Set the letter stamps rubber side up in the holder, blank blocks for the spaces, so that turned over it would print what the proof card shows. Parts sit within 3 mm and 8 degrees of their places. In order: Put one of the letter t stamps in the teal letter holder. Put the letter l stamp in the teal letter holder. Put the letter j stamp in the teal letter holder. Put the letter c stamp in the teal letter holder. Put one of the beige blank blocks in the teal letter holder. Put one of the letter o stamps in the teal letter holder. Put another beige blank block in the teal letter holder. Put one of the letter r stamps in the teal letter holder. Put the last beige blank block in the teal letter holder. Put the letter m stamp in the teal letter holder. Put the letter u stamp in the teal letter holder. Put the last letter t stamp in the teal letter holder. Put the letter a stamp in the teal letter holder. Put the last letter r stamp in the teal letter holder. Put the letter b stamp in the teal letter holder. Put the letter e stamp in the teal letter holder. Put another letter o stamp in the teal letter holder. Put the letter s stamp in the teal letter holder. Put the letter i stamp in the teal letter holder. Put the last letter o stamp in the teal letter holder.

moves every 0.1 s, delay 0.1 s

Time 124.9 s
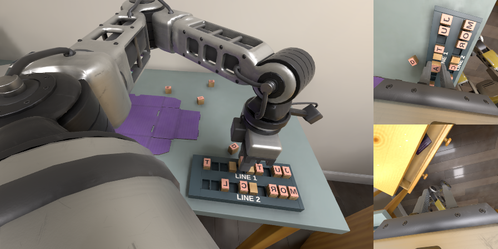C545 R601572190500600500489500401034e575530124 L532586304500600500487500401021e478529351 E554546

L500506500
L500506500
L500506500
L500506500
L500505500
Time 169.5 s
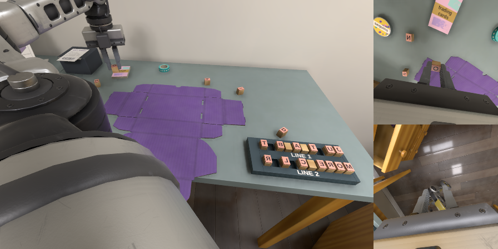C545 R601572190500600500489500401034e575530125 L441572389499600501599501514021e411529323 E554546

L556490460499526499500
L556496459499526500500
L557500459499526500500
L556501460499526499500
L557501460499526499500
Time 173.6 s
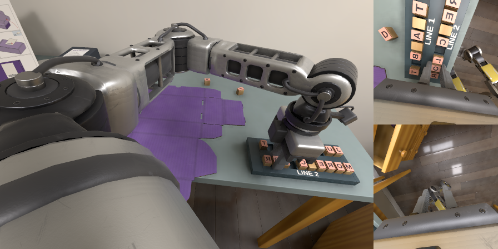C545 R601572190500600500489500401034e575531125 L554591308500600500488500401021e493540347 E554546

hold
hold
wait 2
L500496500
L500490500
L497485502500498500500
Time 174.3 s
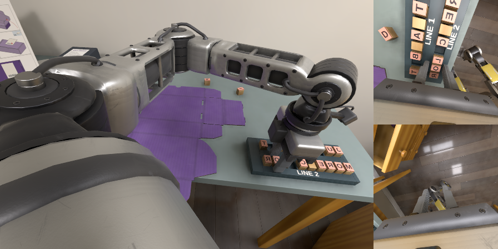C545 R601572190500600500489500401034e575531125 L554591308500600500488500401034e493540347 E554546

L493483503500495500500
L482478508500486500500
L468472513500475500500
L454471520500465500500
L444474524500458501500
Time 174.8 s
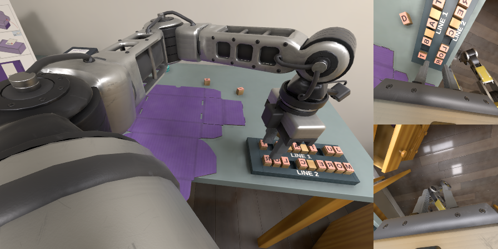C545 R601572190500600500489500401034e575531125 L546580311500600500509500400034e485536350 E554546

L439483526500453501500
L437491526500451501500
L437497526500451501500
L437500526500452501500
L436501527500452501500
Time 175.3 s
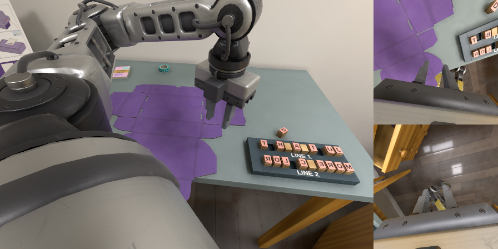C545 R601572190500600500489500401034e575531124 L511572325500600500585500447034e439531345 E554546

L436500527499451500500
L437500526500451500500e434496447
L437500526500452501500e446500445
L437500527500452501500e458501446
L437500527500452501500e467497448
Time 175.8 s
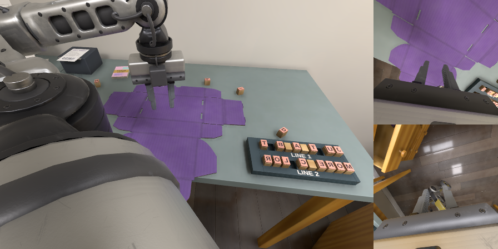C545 R601572190500600500489500401034e575531125 L477572339501600500594500533034e407529317 E554546

L437500527500452501500e474499453
L437501527500452501500
L438505527500452501500
L437510527500452501500e492497475
L438518526501453501500e495501482
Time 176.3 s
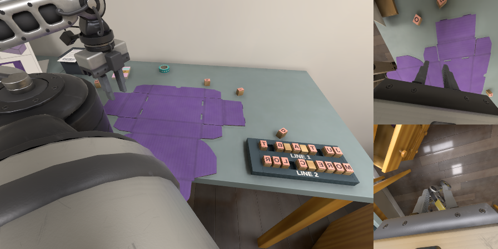C545 R602572190500600500489500401034e575531124 L447573352501600499541500591034e399528299 E554546

L441526525501455501500e497503489
Re500497500 L450528522500462501500e500504497
L461526517500471501500e500504501
L476518511501482501500e500503501
L489510506501491501500
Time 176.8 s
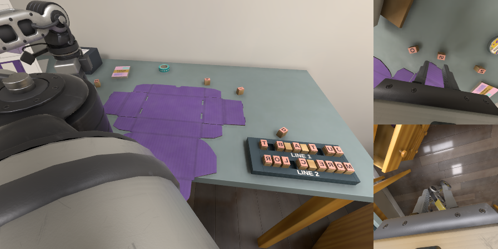C545 R602571190500600500489500401034e575530124 L419585363500600500468501595034e397529294 E554546

L497504503500497500500
hold
hold
hold
L501506500501501500500
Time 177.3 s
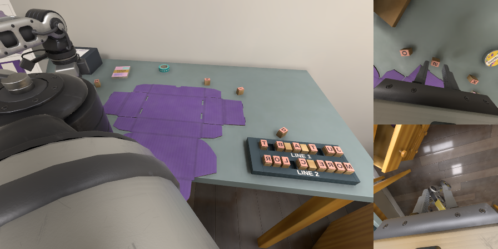C545 R601572190500600500489500401034e575530124 L416587364500600500461500592034e397529295 E554546

L501512499501502500500
L501514499500502500500
L500512499
L500508500
L500504500500500500466
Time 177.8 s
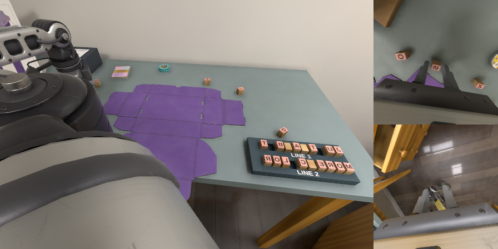C545 R601572190500600500489500401034e575530124 L416593364500600500463500593034e397530295 E554546

hold
hold
hold
L500498500
L500490500
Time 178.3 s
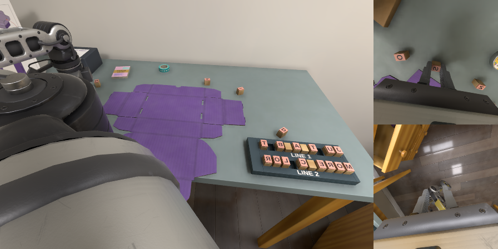C545 R601572190500600500489500401034e575530124 L416593364500600500463500593021e397530295 E554546

L500481500e500499500
L502478499500501500500
L506479498500503500500
L516478495500510500500
L528474492500518500500
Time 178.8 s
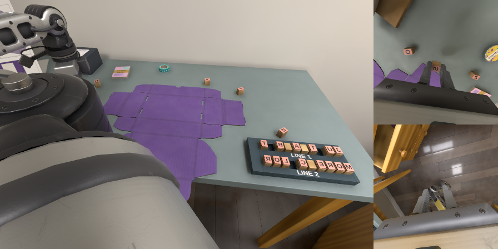C545 R601572190500600500489500401034e575530124 L418584363500600500466500594021e397529294 E554546

L544471488500527500500e502496507
L556470484500534500500e504499514
L562476482499539500500e507498522
L564483481499540500500e510492527
L566492481500540500500e513490531
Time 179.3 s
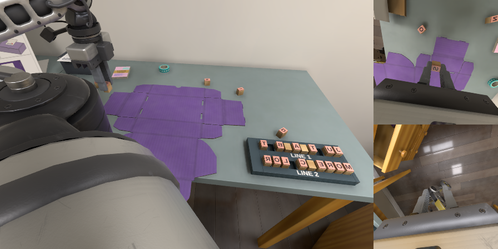C545 R601572190500600500489500401034e575530124 L448569355499600500530500595021e400525303 E554546

L566498481500541499500e518498538
L566500481499541499500
L566500481499541499500
L565501481500540500500
L565501481500540500500
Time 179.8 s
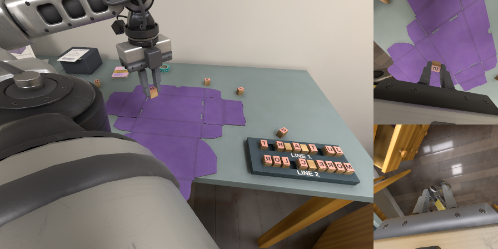C545 R601572190500600500489500401034e575530125 L483569345499600500587500549021e415526327 E554546

L566500481499540499500
L566500481499541499500
L565500481500541499500e570510536
L565500481500540499500e572506527
L566500481500540499500
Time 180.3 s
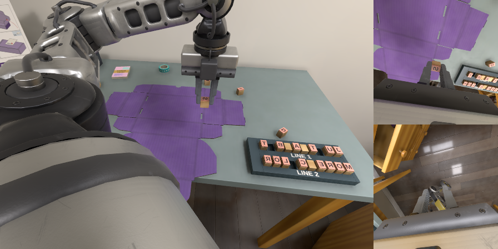C545 R601572190500600500489500401034e575530124 L514569336500600500599500483021e442532346 E554546

L566500481500540499500
L566500481500541499500e570499503
L565501480500541499500e567491496
L565505481500540499500e564489490
L566510482500540499500e562495484
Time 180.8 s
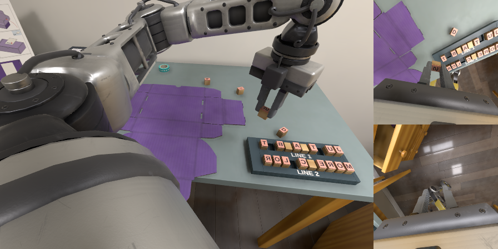C545 R601572190500600500489500401034e575531125 L549569326499600499560500420021e480532351 E554546

L565519482500540499500e559503479
L561526483500538499500
L551527486500532499500
L540525490500524498500
L525518494500515499500
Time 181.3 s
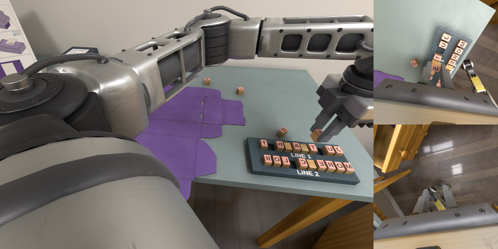C545 R601572190500600500489500401034e575530125 L582581317499600500495500400021e513533337 E554546

L512510498500507499500
L504505501
hold
hold
hold
